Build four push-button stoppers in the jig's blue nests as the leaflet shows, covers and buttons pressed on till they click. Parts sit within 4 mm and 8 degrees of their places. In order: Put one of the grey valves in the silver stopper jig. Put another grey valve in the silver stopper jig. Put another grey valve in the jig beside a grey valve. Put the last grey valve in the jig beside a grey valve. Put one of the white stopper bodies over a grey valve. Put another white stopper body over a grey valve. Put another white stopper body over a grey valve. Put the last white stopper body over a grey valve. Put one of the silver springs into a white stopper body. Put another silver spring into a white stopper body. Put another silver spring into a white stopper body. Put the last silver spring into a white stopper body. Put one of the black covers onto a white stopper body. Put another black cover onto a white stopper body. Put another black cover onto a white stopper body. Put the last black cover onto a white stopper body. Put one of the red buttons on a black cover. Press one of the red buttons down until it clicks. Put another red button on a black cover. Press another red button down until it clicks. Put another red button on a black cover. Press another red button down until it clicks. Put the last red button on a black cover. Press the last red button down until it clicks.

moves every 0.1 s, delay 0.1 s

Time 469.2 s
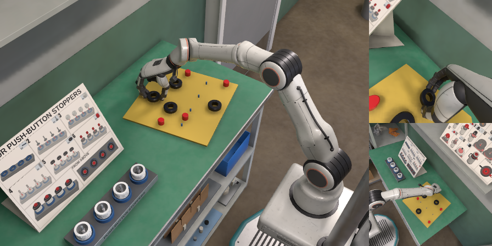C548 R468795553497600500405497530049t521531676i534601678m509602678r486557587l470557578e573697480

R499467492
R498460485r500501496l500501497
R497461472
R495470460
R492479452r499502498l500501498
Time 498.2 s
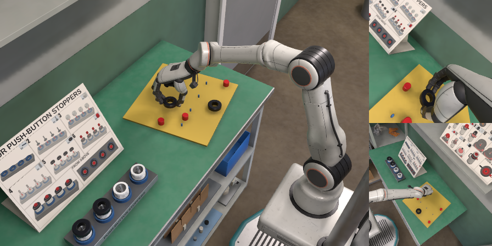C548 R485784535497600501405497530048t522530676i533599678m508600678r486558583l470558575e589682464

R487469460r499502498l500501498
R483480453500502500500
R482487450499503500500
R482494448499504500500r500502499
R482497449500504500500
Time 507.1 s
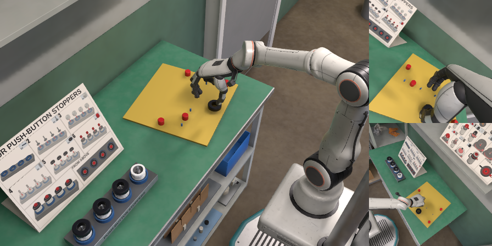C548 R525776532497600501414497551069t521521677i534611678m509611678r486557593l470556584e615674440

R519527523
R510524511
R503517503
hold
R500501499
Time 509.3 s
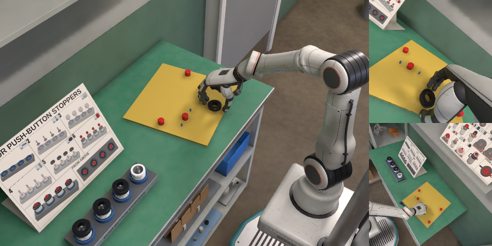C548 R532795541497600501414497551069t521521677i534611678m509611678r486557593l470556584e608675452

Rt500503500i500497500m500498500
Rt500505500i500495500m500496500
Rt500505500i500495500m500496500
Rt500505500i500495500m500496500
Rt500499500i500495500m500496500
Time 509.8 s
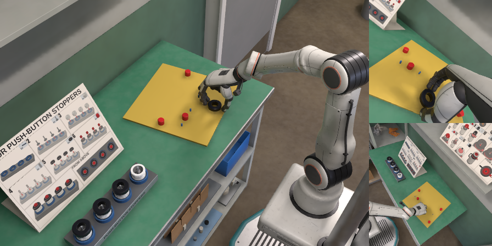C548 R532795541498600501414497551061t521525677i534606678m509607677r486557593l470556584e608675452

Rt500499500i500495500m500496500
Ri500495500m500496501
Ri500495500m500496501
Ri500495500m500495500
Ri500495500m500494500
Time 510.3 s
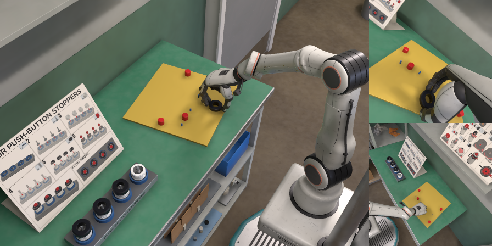C548 R532795541497600501414497551054t521524677i534598678m509601678r486557593l470556584e608675452

Ri500494500m500494500
Rt500503500i500499500m500499500
Rt501515498i499496499m500496498r500500498l500500499
Rt502527495i498491497m499491496r500500496l500500496
R501499500t503534492i498485495m499486494r500500496l501500496
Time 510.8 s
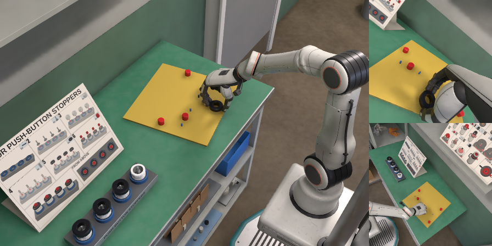C548 R532795541497600501414497551050t521525677i534595678m509597678r486557592l470556584e608675452

R500498500r500500496l501501496
R500495500t502533493i498483496m500484495r500500496l501501496
R500487499i498483496r500501496
R500477498r500501496l500501497
R495466493r500501496l500501497
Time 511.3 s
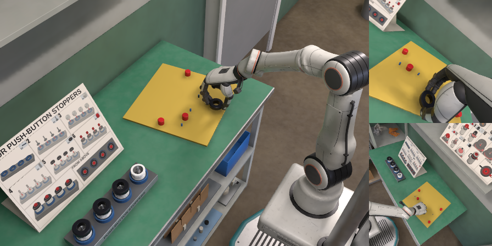C548 R532791541497600501414497551048t521526677i534595678m509597678r486557586l470557577e609675451

R489458486
R481461475m499484494r499501497l500501497
R474470466
R469481460r499502498l500501498
R466488457499500500500
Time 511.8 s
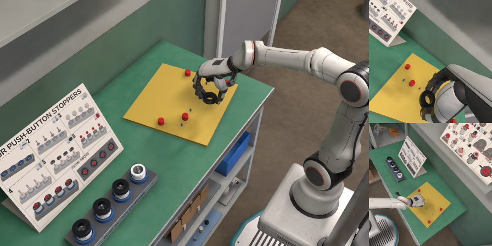C548 R522773528498600502414497552048t521526677i534594678m509597678r486559581l469559573e615674440

R465494456
R466497456r500502499
R466499456499501501500
R465499456
R465500456499501501500
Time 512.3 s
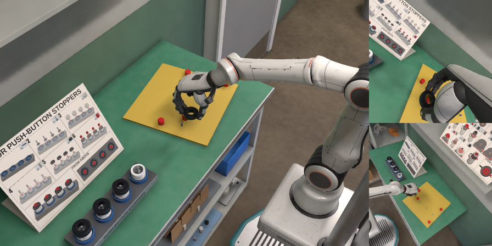C548 R504771504498600502415497553048t521526677i534594678m509597678r486561580l469559572e618674437

R466500456
R466499456
R466499456499501501500
R466500456
R467500456
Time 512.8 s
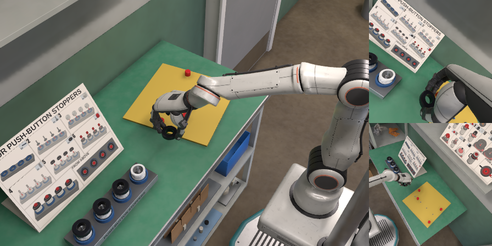C548 R485771480498600503416497555048t521526677i534594678m509597678r486561580l469559572e613674439

R467500457499500501500
R467500458499501501500
R468501459
R471502462
R479505472
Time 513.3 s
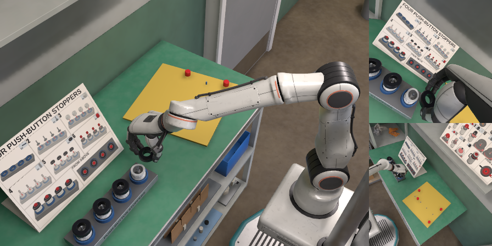C548 R467772456498600503417497556048t521526677i534594678m509597678r486561580l469559572e598676439

R488507484
R496505494
R500501499
hold
hold
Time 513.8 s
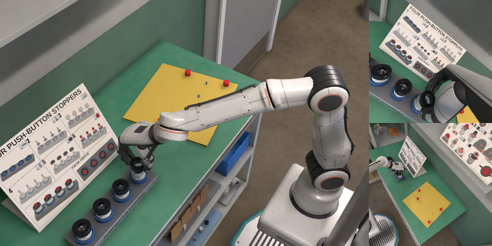C548 R462774449498600502417497555048t521526677i534594678m509597678r486561580l469559572e592677438

hold
hold
R502498501
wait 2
R502499501
hold
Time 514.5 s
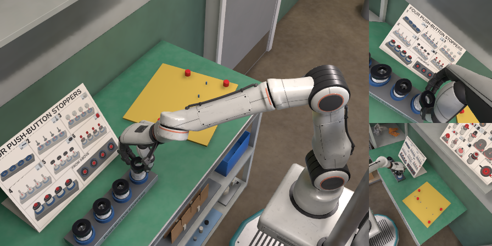C548 R462774449497600502417497555048t521526677i534594678m509597678r486561580l469559572e592677438

hold
R498499502
R496499502
hold
R500499501
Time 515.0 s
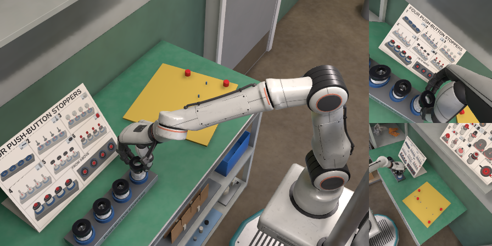C548 R461774450498600502417497555048t521526677i534594678m509597678r486561580l469559572e591677438

R501499501
hold
R501500501
R501504501
R501509500
R501512500
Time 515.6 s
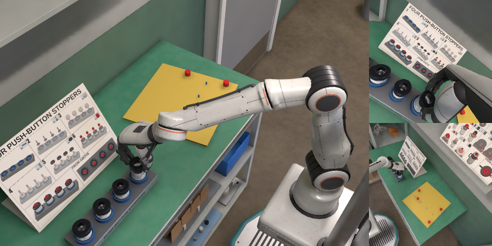C548 R461776450498600502417497555048t521526677i534594678m509597678r486561580l469559572e590677438

R502513500
R502511501
R501508501
R501506501
R501509500t504534493i497483495
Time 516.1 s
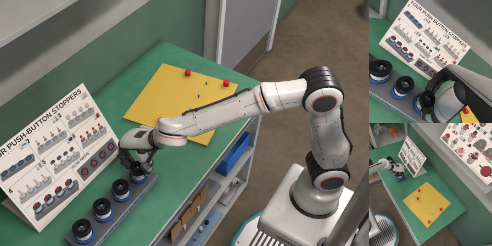C548 R460781450497600502417497555048t521526676i534594678m509596678r486561580l469559572e588678438

R502511500
R502513501
R502513501
R502511501
R502507501500501499500
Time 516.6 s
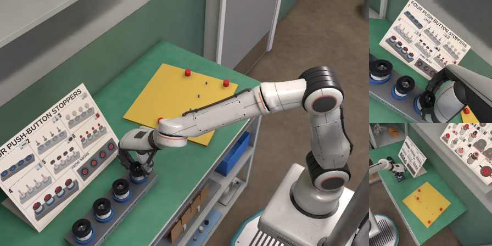C548 R460782450497600502417496555048t521526677i534594678m509596677r486561580l469559572e588678438

R502503501
R502500501
R502498501t503534492i498484496
R502498500
hold
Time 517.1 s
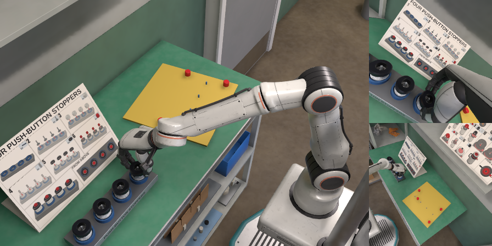C548 R460781450498600502417497556048t521526677i534594678m509596678r486561580l469559572e588678438

hold
hold
Rt501517497i499492498m500492498
Rt500499500i500499500m500499500
Ri500501500m500501500
Rt500499500i500502500m500502500
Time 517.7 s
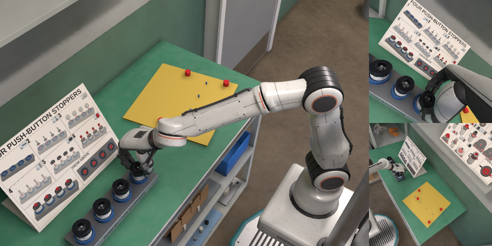C548 R461781450498600502417497556051t521524677i534595678m509597678r486561580l469559572e588678438

Rt500499500i500502500m500502500
Rt500498500i500503500m500502500
R501499501t500494500i500512500m500510500r500497504l501498504
Rt500496500i499512500m500510500r500496505l500498505
Rt500499500r500498510l501497505
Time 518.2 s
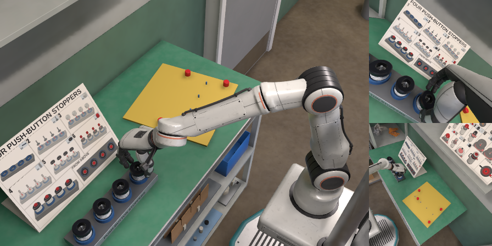C548 R461781450498600502417497556064t521519677i534604679m509605678r486559582l469558574e588678438

Rt500503500r500499507l501499506
R501494500t500504500r500500506
R501486500r500500503l500501504
R503481509500499500500t500502500r500500503l500500503
R507481524500498500500
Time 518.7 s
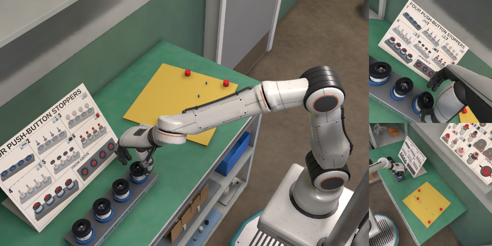C548 R461777450498600502417497556066t521522677i533609679m509609678r486558592l469556582e589678438

R511486537500496500500
R513493545500493500500l501500501
R513498548500491500500
R514499550500490501500
R514499548500490501500
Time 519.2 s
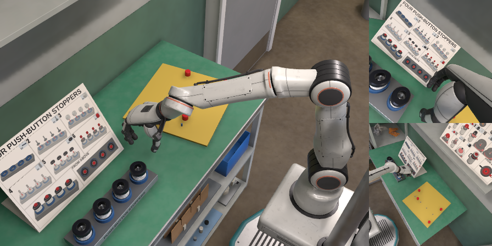C548 R466773472498600501411498545065t521523677i533609679m509609678r486557594l470556584e595676442

R514498546500490501500
R513499544500490500500
R513500545501490500500
R514502545501490501500
R514506546500491501500
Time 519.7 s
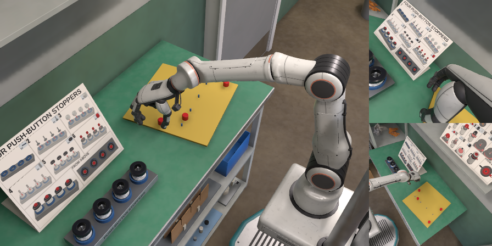C548 R472773497497600500404497527065t521523677i533609679m509609678r486557594l470556584e595677448

R514512545500493500500
R512521538501496500500
R509526528501498500500
R505523514
R502517505
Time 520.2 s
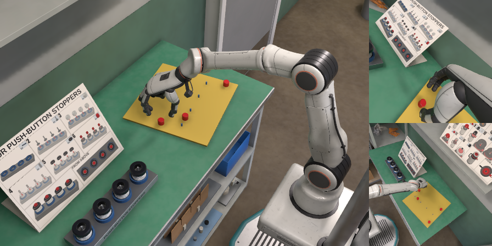C548 R477783517497600500401497517065t521523677i533609679m509609678r486557594l470556584e590680458

R501508500
R501502499
hold
hold
hold
hold
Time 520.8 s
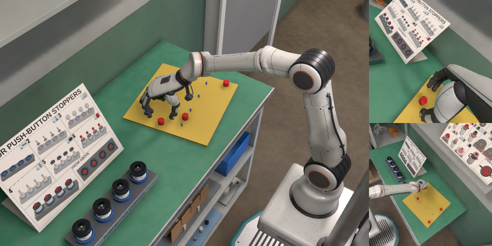C548 R477787518497600500402497517065t521523677i533609679m509609678r486557594l470556584e588681460

R501499499
hold
R501499499
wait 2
R501500499t500501500i500498500m500499500
R501507499t500506500i500493500m500493500
R501514500t500512500i500487500m500488500
R501516500t500512500i500488500m500488500
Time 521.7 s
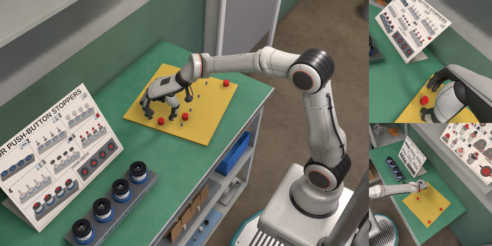C548 R477789517497600500402497517057t521526677i533605679m509605678r486557594l470556584e588681460

R501512500t500509500m500494500
R501506500500500501500t500503500m500497500
Rt500501499i500498499m500498499
Rt500501500i500500499m500499500
hold
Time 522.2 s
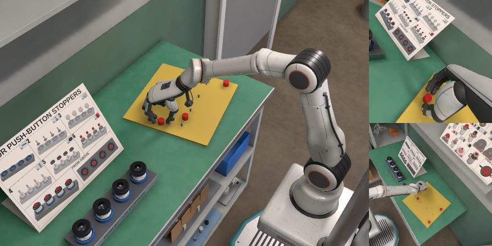C548 R477794517496600500402496517036t522537677i533594678m509595678r486557594l470556584e586682461

Rt500501500i500498500m500498500
Rt500505500m500495500
Rt500505500i500497501m500495500
Rt500505500i500496500m500495500
Rt500504500i500495500m500495500
Rt500504500i500494500m500495500
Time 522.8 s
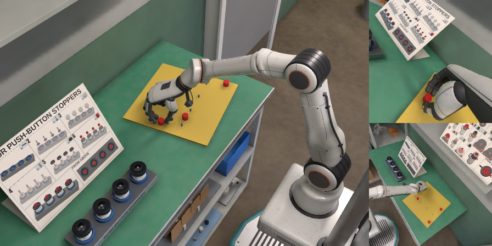C548 R477794517496600500402496517025t522543677i533590678m509589678r486557594l470556584e586682461

Rt500504500i500495500m500495500
Rt499500500i500495500m500499500
Rt499502499i500499499m500499499
Rt500506498i500498499m500497498r500500499l500500499
Rt501511497i500497499m500495498r500500496l500500496
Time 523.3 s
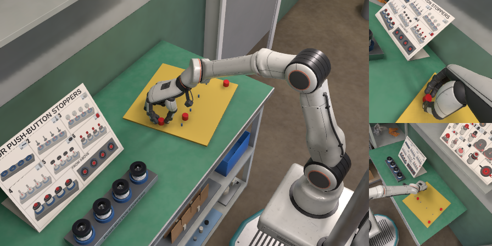C548 R477794517496600500402496517020t521544677i534585678m509586678r486557594l470556584e586682461

Rl501500496
Ri499496499r500500496l501501496
R501498499r500500496l501501496
R501495499r500500496
R501487499r500501496l500501497
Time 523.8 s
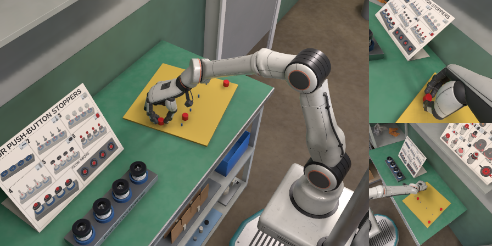C548 R477794517496600500402496517018t522546676i534584678m509585678r486557587l470557578e586682461

R500478499r500501496l500501497
R497465494
R494458486r500501496l500501497
R489460473
R484469462
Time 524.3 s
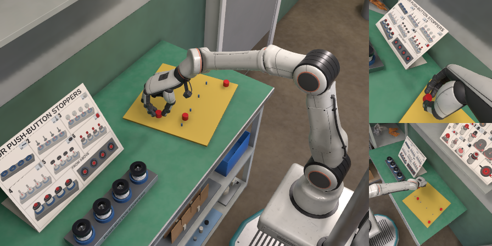C548 R475778513496600500402496517018t522546676i534584678m509585678r486558581l469559574e590680457

R480479455500501500500t501508498r499502499l500501499
R480487453500502500500
R479493450499502500500
R479495450499502500500
R479498450500502500500
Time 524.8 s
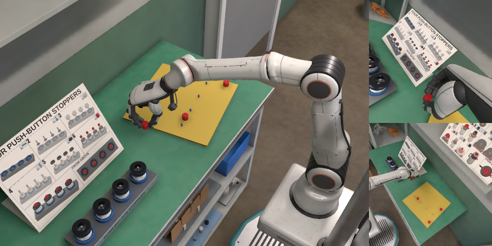C548 R464769487497600500402497520018t522546676i534584678m509585678r486560580l469560572e593678449

R479499450500502501500
R478499450499503501500
R478498450499503501500
R479499450499503501500
R480499451499503501500
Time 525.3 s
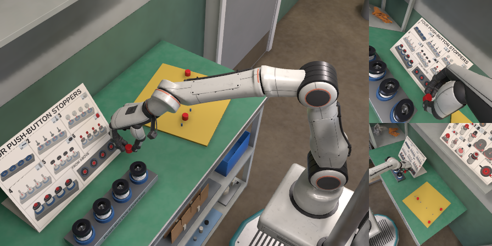C548 R452769460497600501403496526018t522546676i534584678m509585678r486560580l469560572e588678443

R479499451500503500500
R478499450500503500500
R479499450500503501500
R479498451499503501500
R479499451499503501500
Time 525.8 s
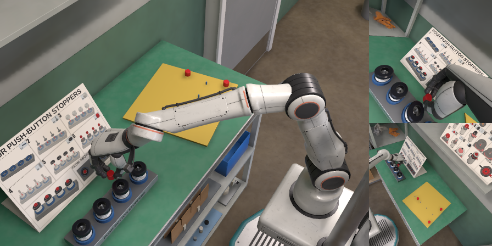C548 R441769432497600502405496532018t522546676i534584678m509585678r486560580l469560572e578682436

R479499451500503501500
R480499451500502501500
R480500452500502501500
R480501454
R482502457499501500500
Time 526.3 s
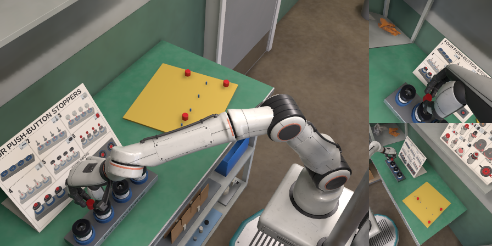C548 R429770405496600502407496537018t522546676i534584678m509585678r486560580l469560572e565691425

R487504468
R493507481
R498504493
R500500499
hold
